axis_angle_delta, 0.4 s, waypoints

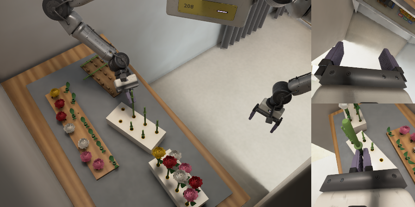R 316 -236 1020, 70 50 -50, 58 -81 0, 6. L 253 338 956, 31 -14 -94, -42 -91 0, 94. Base. Camera 1001 1 2131, -53 -10 -84, -22 98 2

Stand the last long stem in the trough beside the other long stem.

right position: 0.1 0.1 -1.0; gripper: 0.6
left position: 0.0 0.0 0.0; rotation: 0.34 -0.27 0.90 0.2
base: 0.0 0.0 0.0
